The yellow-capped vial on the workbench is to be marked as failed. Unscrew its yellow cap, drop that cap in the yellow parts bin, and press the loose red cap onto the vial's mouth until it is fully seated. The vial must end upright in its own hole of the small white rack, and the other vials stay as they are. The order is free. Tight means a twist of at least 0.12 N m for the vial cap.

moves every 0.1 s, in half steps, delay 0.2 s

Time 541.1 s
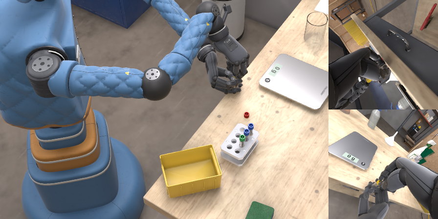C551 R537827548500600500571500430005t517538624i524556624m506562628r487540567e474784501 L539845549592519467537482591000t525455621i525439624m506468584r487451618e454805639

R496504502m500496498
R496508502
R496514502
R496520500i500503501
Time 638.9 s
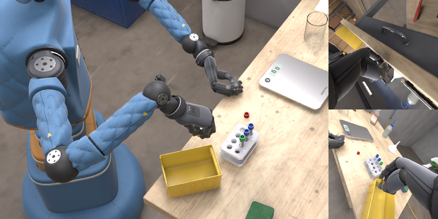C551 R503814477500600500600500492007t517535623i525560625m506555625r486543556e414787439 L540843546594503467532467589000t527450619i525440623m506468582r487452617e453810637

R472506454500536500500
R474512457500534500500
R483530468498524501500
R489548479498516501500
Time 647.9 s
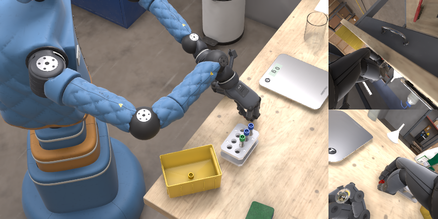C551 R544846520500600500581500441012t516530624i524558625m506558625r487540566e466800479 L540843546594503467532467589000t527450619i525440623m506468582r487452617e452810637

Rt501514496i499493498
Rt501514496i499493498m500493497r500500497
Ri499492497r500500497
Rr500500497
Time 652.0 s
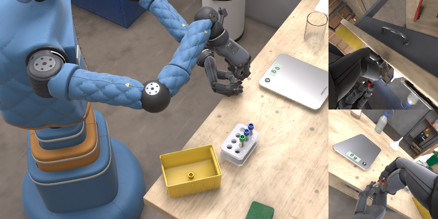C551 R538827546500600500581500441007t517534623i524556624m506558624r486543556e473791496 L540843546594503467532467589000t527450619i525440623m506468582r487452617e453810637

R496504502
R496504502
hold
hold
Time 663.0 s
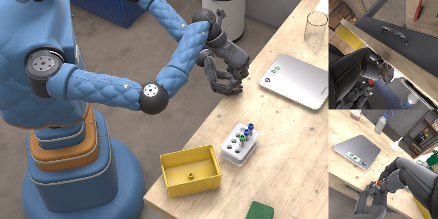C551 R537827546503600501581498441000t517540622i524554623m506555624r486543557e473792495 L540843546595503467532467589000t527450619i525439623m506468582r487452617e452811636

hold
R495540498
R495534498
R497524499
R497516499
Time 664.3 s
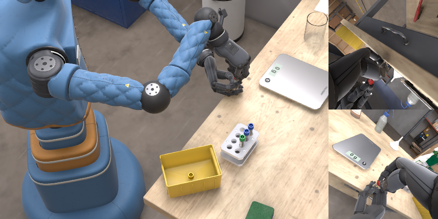C551 R537827546500600500581500441000t517541622i524554624m506555624r486543557e473791495 L540843546594503467532467589000t527450619i525440623m506468582r487452617e453810637

R498492501t500486501i501511501m500512500r500498508
R498492501t500482502i501512501m500512500r500500507
R496494502t500485502i501513501m500513501r500500506
R496496502500494500500r500499503
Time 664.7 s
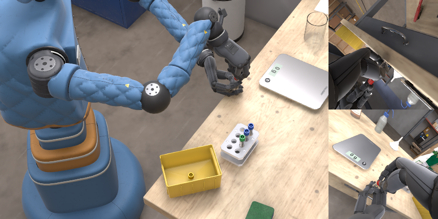C551 R537826546501600500581500441005t517538622i525558624m506558624r487541561e473791495 L540843546594503467532467589000t527450619i525440623m506468582r487452617e453810637

R496496502500460500500
R496498500498426501500i500501500m500501500e479500441
R496498497500412500500
R497498499500408500500
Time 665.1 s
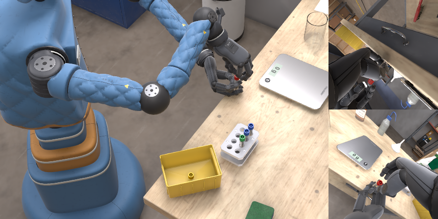C551 R537826546500600500588500452032t517523624i526571625m506571625r487540567e472791492 L540843546594503467532467589000t527450619i525440623m506468582r487452617e453810637

R496498500500406500500
R497498499500408500500
R499498498502412499500e488498477
R497500499502416499500
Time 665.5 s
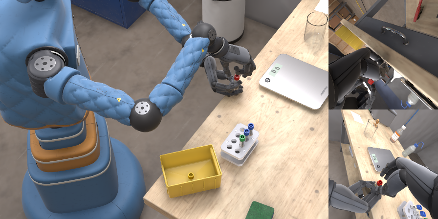C551 R537826546500600499598500518032t517523624i526571625m506571625r487540567e466792479 L540843546594503467532467589000t527450619i525440623m506468582r487452617e452810637

R497498499500420500500
R499502498501420502500
R500502500500418500500
R498504501500416500500
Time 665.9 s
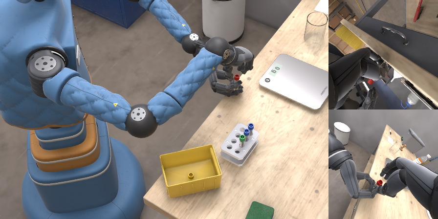C551 R537826545500600499563500578032t517523624i526571625m506571625r487540567e466794478 L540843546594503467532467589000t527450619i525440623m506468582r487452617e452810637

R496504502500418500500
R498504501499426498500
R500502500499434498500
R498502501497448499500
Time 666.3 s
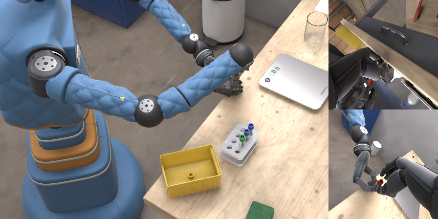C551 R537827545500600500506500600032t517523624i526571625m506571625r487540567e472794492 L540843546594503467532467589000t527450619i525440623m506468582r487452617e452810637

R495502503497472499500
R494502501
hold
hold
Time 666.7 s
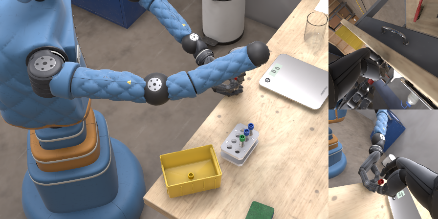C551 R537828545500600500475500597032t517523624i526571625m506571625r487540567e475791503 L540843546594503467532467589000t527450619i525440623m506468582r487452617e453810637

R496498502500500500500
hold
hold
Rt500505500i500495500m500495500
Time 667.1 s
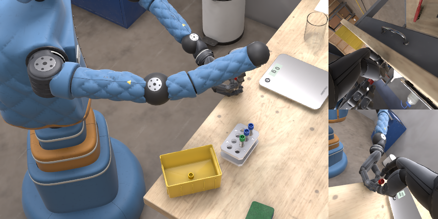C551 R537829545500600500475500597032t517523624i526571625m506571625r487540567e475791503 L540843546594503467532467589000t527450619i525440623m506468582r487452617e452810637

R496498502t500506500
Ri500495500m500495500
Rt500504500i500495500m500494500
Rt500504500i500495500m500495500
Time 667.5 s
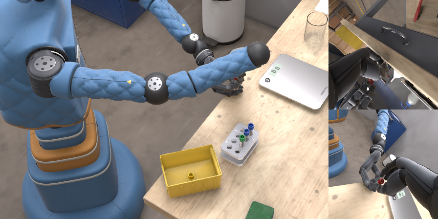C551 R538829545500600500475500597023t517527624i525567625m506567625r487540567e475791503 L540843546594503467532467589000t527450619i525440623m506468582r487452617e452810637

Rt500504500i499495500m500494500
Rt500504500i499494500m500494500
Rt500505500i500499500m500494500
Rt499500500m500497500
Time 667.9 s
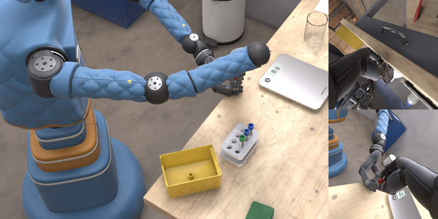C551 R538829545500600500475500597014t517531624i525562625m506561625r487540567e475791503 L540843546594503467532467589000t527450619i525440623m506468582r487452617e452810637

Rt501508497i499494498m500496498r500500499
Rt502516494i499489496m500493495r500500497
Rt502518493i499488496m500492495
Rt502517494r500500497
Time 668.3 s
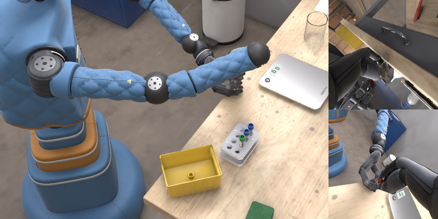C551 R538829545500600500475500597009t517534623i525561625m506557625r487540566e475791503 L540843546594503467532467589000t527450619i525440623m506468582r487452617e453810637

Rm500493497r500500497
Rr500500497
Rr500500497
hold
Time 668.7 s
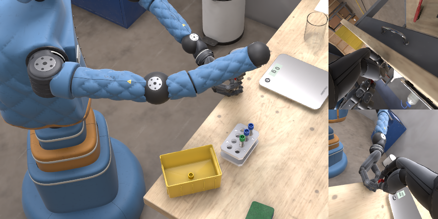C551 R538829545500600500475500597007t517535623i525560625m506556624r487540562e475791503 L540843546594503467532467589000t527450619i525440623m506468582r487452617e452810637

Rr500501497
hold
hold
Ri499488496r500501499
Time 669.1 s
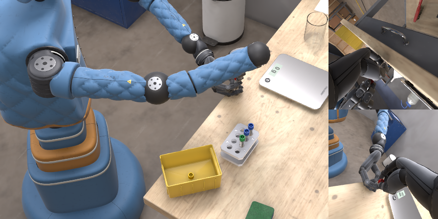C551 R538829545500600500475500597007t517535623i525560625m506556624r487541558e475791503 L540843546594503467532467589000t527450619i525440623m506468582r487452617e453810637

hold
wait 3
R492496502
hold
hold
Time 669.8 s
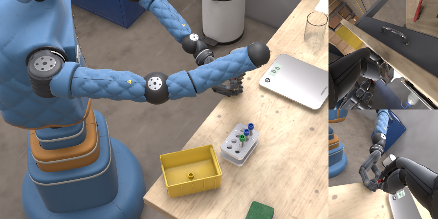C551 R538829545500600500475500597007t517534623i525560625m506556624r487542557e475791503 L540843546594503467532467589000t527450619i525440623m506468582r487452617e452810637

R494496501
hold
R494496501500502500500
R494498501500522500500
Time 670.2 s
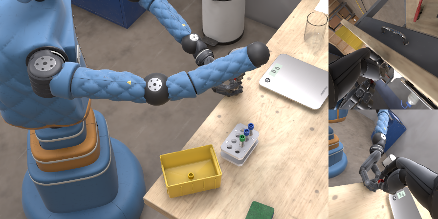C551 R537829545500600500475500597007t517534623i525560625m506556624r487542557e475791502 L540843546594503467532467589000t527450619i525440623m506468582r487452617e452810637

R494500501500546500500t504519493i499487496r500501499e483516434
R494500501500562500500t504522492i499486495m500491496
R494500501500574500500t505524490i499485494m500490495 L497498504500500500500
R495500503500582500500
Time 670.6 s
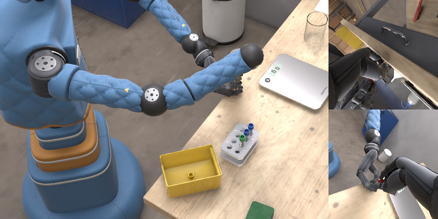C551 R537829545500600499504501600007t516534623i525560625m506556624r486543556e471794490 L540843545594503467532467589000t527450619i525440623m506468582r487452617e452810637

R495500503502584499500 L499498503
R495500503502584499500
R495500503502582499500
R496500505500580500500e496502493
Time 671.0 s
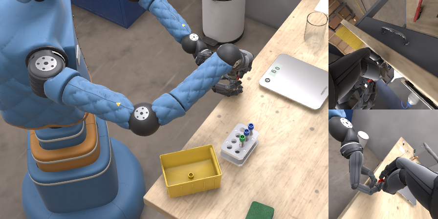C551 R537829545500600500562500579007t517535623i525560625m506556624r486543556e465795477 L540843546594503467532467589000t527450619i525440623m506468582r487452617e452810637

R496500505500580500500
R497500506500584500500
R496500505500586500500
R497500504500586500500
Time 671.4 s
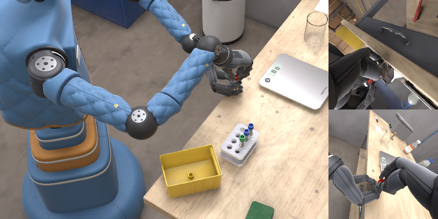C551 R537829545500600500593500537007t517535623i525560625m506556624r486543556e464795476 L540843546594503467532467589000t527450619i525440623m506468582r487452617e452811637

R498500505500586500500e528490560
R498500505500588500500
R497500504500588500500e530490577
R497500504498584501500
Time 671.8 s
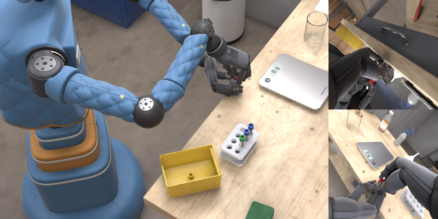C551 R537829545500600501594500465007t517535623i525560625m506556624r486543556e470793488 L540843546594503467532467589000t527450619i525440623m506468582r487452617e452810637

R497498504498558501500
hold
Rt504522492m500492496
Rt503516495i499487496m500494498 Lm500495510
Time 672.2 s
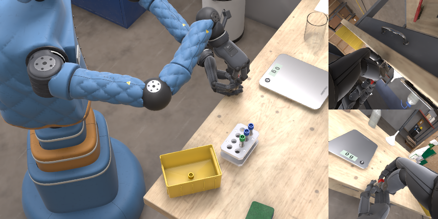C551 R537829546500600500572500430007t517535623i525560625m506556624r486543556e474792498 L540843546594503467532467589000t527450619i525440623m506468582r487452617e453810637

Rt502514495i499489496m500495498
Rt501506498i500495498m500498499
Rt500500499i500500499m500501500
Rt500499500i500501500
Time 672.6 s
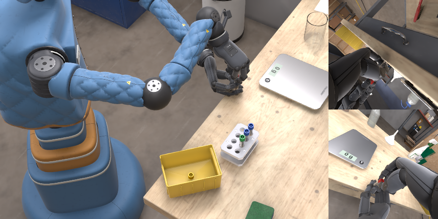C551 R537829546500600500571500430008t517534623i525561625m506556624r486543556e474792499 L540843546594503467532467589000t527450619i525440623m506468582r487452617e453810637

Rt500499500i500502500m500502500
Rt500498500i500502500m500502500
Rt500496500i500504500m500505500r500500501
Rt500491500i501509500m500513500r500499505
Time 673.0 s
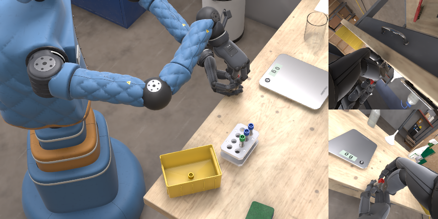C551 R537829546500600500571500430012t517533623i525563625m506558624r486543556e474792499 L540843546594503467532467589000t527450619i525440623m506468582r487452617e453810637

R498496501i501507500m500512500
Ri500503499m500506500r500499505
Rr500499505
Rr500499504
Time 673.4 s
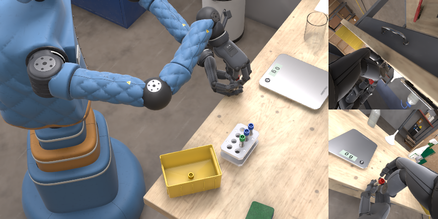C551 R537829546500600500571500430030t517524623i526571625m506571624r487542561e474792499 L540843546594503467532467589000t527450619i525440623m506468582r487452617e453810637

Rr500499503
Rt500500501i500500501r500499502
R498496501499498498500
R498494501500468500500
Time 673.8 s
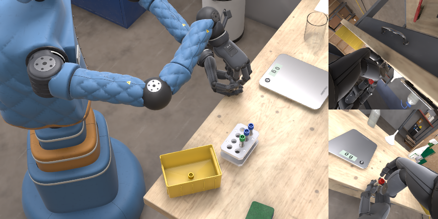C551 R537829546500600500571500430031t517523623i526570624m506570624r487540566e474792499 L540843546594503467532467589000t527450619i525440623m506468582r487452617e453810637

R496492500500428500500
R495492498500406500500e473498421
R495494498500402500500e472498427
R496494500500402500500
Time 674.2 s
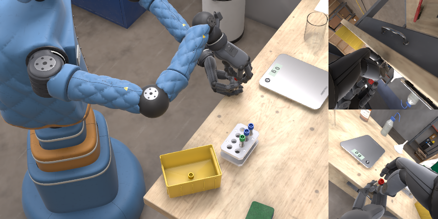C551 R537829546500600500591500459030t517523624i526570625m506570624r487540566e472792492 L540843546594503467532467589000t527450619i525440623m506468582r487452617e453810637

R496498502500402500500
R498496501500406500500e479502466
R499496498502414499500
R498496501502418499500
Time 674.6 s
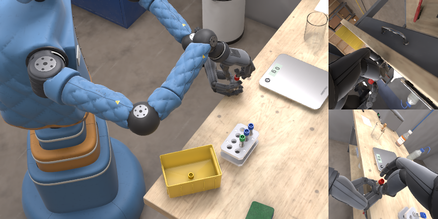C551 R536828545500600499592501539030t517523624i526570625m506570624r487540567e465792476 L540843546594503467532467589000t527450619i525440623m506468582r487452617e452810637

R498498501501420502500
R500496500500420500500
R500498500500418500500
R498498501500416500500
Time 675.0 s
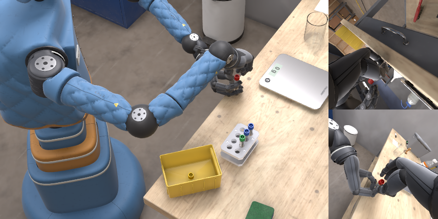C551 R537828545500600500560500580030t517523624i526570625m506570624r487540567e465794477 L540843546594503467532467589000t527450619i525440623m506468582r487452617e452810637

R496498502500420500500
R496498502499430498500
R498500501499436498500
R498500501499450498500
